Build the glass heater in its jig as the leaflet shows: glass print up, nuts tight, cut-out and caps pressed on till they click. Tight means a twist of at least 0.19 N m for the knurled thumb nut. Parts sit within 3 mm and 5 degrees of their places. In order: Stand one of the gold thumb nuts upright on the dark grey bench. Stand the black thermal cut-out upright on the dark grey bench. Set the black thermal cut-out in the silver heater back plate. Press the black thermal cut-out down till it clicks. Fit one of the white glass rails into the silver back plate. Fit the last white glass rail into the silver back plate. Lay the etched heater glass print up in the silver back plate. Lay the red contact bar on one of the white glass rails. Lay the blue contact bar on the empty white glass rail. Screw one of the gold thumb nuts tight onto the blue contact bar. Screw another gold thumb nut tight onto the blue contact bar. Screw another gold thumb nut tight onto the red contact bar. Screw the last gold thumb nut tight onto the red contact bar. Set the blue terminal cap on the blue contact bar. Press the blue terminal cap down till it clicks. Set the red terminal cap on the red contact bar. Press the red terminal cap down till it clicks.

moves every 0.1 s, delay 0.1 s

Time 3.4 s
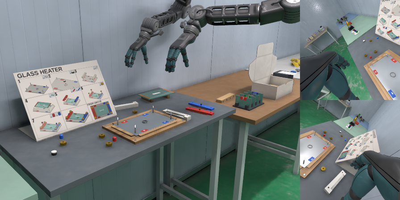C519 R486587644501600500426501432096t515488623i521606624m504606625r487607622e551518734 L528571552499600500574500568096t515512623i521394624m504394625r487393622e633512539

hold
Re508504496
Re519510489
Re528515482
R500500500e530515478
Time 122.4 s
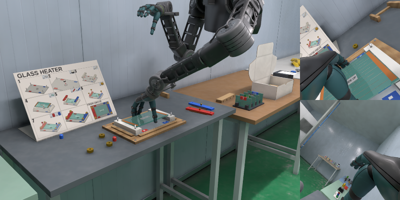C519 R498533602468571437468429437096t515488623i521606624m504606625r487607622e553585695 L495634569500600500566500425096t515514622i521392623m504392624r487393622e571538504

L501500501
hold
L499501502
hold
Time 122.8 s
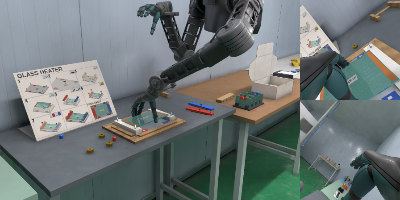C519 R498533602468570437468429437096t515488623i521606624m504606625r487607622e553585695 L495634569500600500567500425096t515514622i521393624m504393624r487394622e572538504

L498500501
hold
L498500500
L498500499
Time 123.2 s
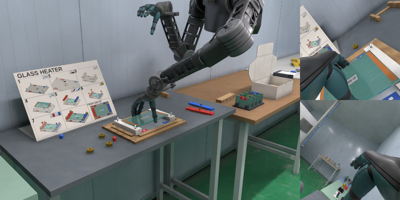C519 R499533602468571437468429437096t515488623i521606624m504606625r487607622e553585695 L495634569500600500567500425096t515514622i521393624m504393624r487394622e571538505

L499500498
hold
L501501499
L501501500
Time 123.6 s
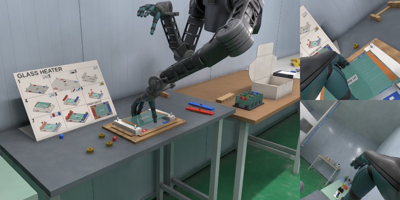C519 R499533603468571437468429437096t515488623i521606624m504606625r487607622e553585695 L495634569500600500566500425096t515514622i522393624m504393624r487394622e571538505

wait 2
Lt500497501i500502501r500501500
Lt501500500i501500500r500501500
Lt500502499i500498499m500498499r500498499
Lt500505497i500495497m500495497r500495498
L501500500t499508496i500491494m500491495r500489494
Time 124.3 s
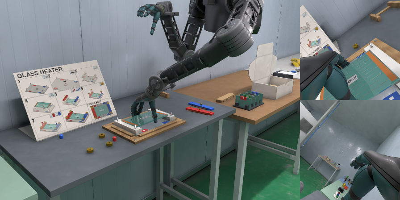C519 R498533602468571437468429437096t515488623i521606624m504606625r487607622e553585695 L495634569500600500566500425096t516516621i522392623m504392624r487393621e571538505

Lt499507496i500489493
Li500493494
Lt500501499i499498498
hold
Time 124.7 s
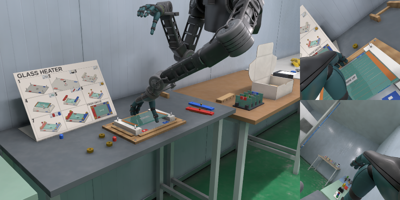C519 R499533602468571437468429437096t515488623i521606624m504606625r487607622e553585695 L495634569500600500567500425096t515523617i522382617m504384619r487383616e571538505

Li500501501
Li500501501
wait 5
Lt500491505i500512507m500512506r500512506
Lt500488506
Li500508504r500510505
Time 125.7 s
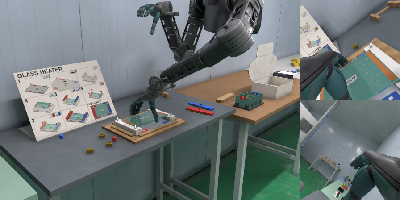C519 R499533602468571437468429437096t515488623i521606624m504606625r487607622e553585695 L495634569500600500567500425096t515522618i521385620m504386621r487385617e571538505

Lm500500501r500503502
Lt500495501i500503501m500499499r500504500
Lt500493502i500503501r500503500
L501501499r500501500
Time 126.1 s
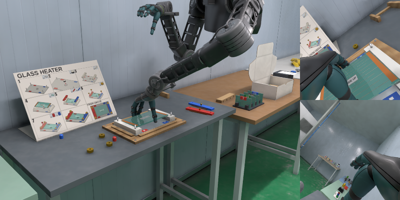C519 R498533602468570437468429437096t515488623i521606624m504606625r487607622e553585695 L495633569500600500566500425096t515515622i521393624m504393625r487394622e571538505

L501501498r500502501
L501501498500500500500
L502501498
hold
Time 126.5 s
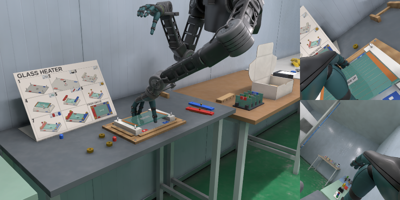C519 R498533603468571437468429437096t515488623i521606624m504606625r487607622e553585695 L495633569499600500566501425096t515514622i521393624m504392624r487395621e572538504

L502501500
hold
L501501502
L500501502
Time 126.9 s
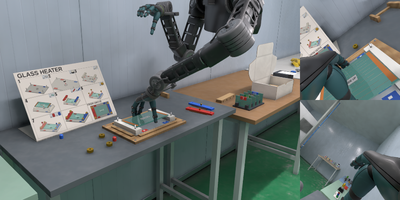C519 R498533602468570437468429437096t515488623i521606624m504606625r487607622e553585695 L495633569499600500566501425096t515514622i521393624m504392624r487395621e572538504

L499501503
L499501502
L498501501
L498501500
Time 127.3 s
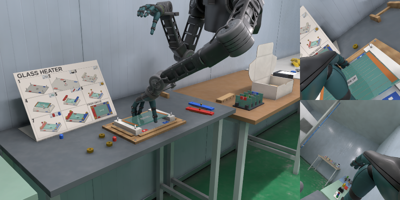C519 R498533602468570437468429437096t515488623i521606624m504606625r487607622e553585695 L495634569499600500567501425096t515515622i521394624m504392624r487395622e572538505

L498501500
L498501499
L499501498
L500501499
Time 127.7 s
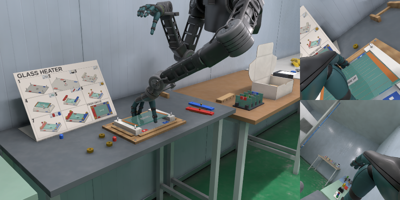C519 R499533602468571437468429437096t515488623i521606624m504606625r487607622e553585695 L495634569500600500566501425096t516515622i521394624m504392624r487395622e571538505

L501501500
hold
L501501500
hold
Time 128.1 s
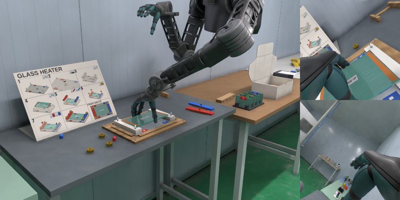C519 R498533602468571437468429437096t515488623i521606624m504606625r487607622e553585695 L495634569499600500566501425096t515515622i521394624m504392624r487395622e572538505

hold
Lt499495501i500501500r500501500
Lt500498500
Lt500501499i500499499m500499499r500499500
Lt500504498i500497499m500496498r500497500
Lt500506497i500493497m500494497r500495498
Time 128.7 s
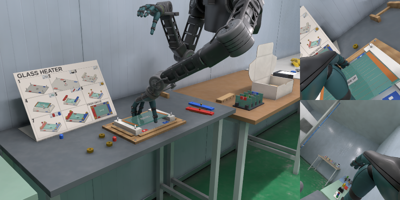C519 R498533602468571437468429437096t515488623i521606624m504606625r487607622e553585695 L495634569499600500566501425096t515516621i521393624m504392623r487394621e572538504

Lt499508496i500486492m500493497r500490494
Lt500505497i500490493r500491494
Li500495496
Lm500498499
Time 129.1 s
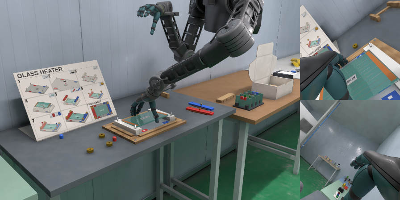C519 R499533602468571437468429437096t515488623i521606624m504606625r487607622e553585695 L495634569500600500566500425096t515523617i521383618m504385620r487384616e572538505

Li500501500
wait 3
L499500501
hold
hold
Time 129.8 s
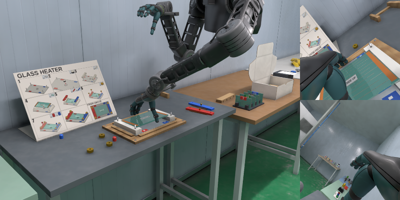C519 R499533602468570437468429437096t515488623i521606624m504606625r487607622e553585695 L495634569500600500566500425096t515523617i521383618m504383619r487383615e571538505

hold
Lt500496503i500506504m500506504r500505503
Lt500488506i500512507m500512506r500511507
Lm500512505
Lt500494503m500505502r500504503
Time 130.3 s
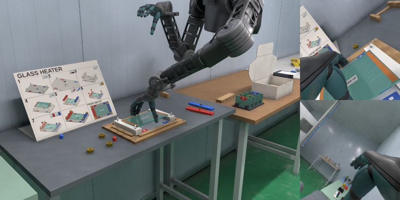C519 R499533602468571437468429437096t515488623i521606624m504606625r487607622e553585695 L495634569500600500566500425096t515516621i521391623m504391624r487390620e571538505

Lt500500499i500502501m500498500r500506501
L500500500t500495501i500503501m500499500
hold
L500500499i500503501m500501500r500501500
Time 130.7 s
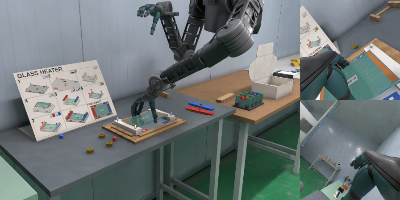C519 R498533602468571437468429437096t515488623i521606624m504606625r487607622e553585695 L495634569500600500566500425096t515515621i521393624m504392625r487395622e571538505

L501500498t500495502
hold
L502500498
L502501500
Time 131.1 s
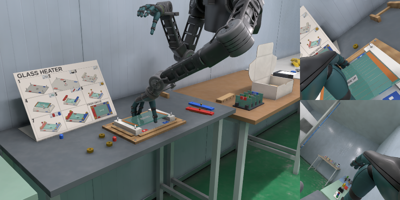C519 R498533602468571437468429437096t515488623i521606624m504606625r487607622e553585695 L495634569499600500566501425096t515515622i521394624m504393625r487395621e572538504

L502501501
L501501502
L501501503
L500501503
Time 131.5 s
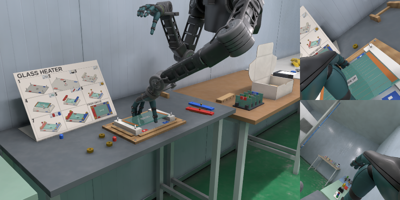C519 R498533602468570437468429437096t515488623i521606624m504606625r487607622e553585695 L495634569500600500567500425096t515515622i521394624m504393625r487395621e572538504

L499501503
L497501501
L497500500
L497500499
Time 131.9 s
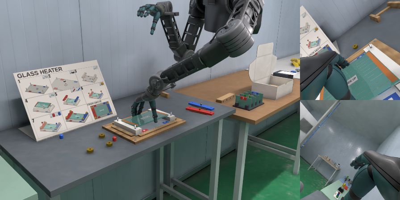C519 R499533602468570437468429437096t515488623i521606624m504606625r487607622e553585695 L495634570500600500567500425096t515515622i521394624m504393625r487395621e571538505

L498500498
L499500497m500502501r501502501
Lt499496501
L501500499t499497501m500501501
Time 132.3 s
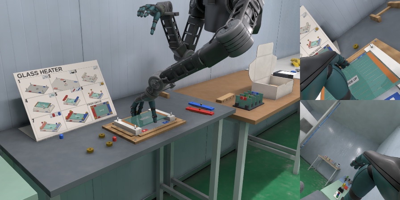C519 R499533603468571437468429437096t515488623i521606624m504606625r487607622e553585695 L494634569500600500566501425096t516514622i521394624m504393625r487395621e571538505

L502501500t499498501i499502501r500501500
hold
Lt500496501
L501500500t500494502i500503501m500501500
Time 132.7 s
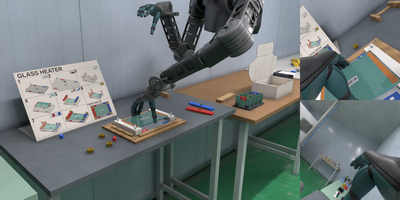C519 R498533602468571437468429437096t515488623i521606624m504606625r487607622e553585695 L495634569499600500566500425096t515515622i521394624m504394626r488395621e571538505

hold
Lt500495501
Lt500499500i500501500r500501500
Lt500502499i500499499m500499499r500499500
Lt500504498i500497498m500496498r500497500
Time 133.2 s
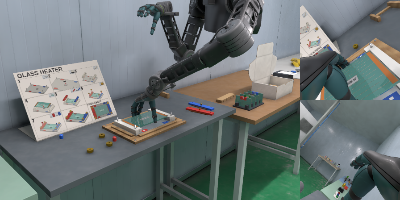C519 R498533602468571437468429437096t515488623i521606624m504606625r487607622e553585695 L495634569500600500566500425096t515515622i521393624m504394625r487395621e571538505

Lt500505497i500494497m500494497r500495498
Lt500507496i500491495m500491495r500489494
hold
hold
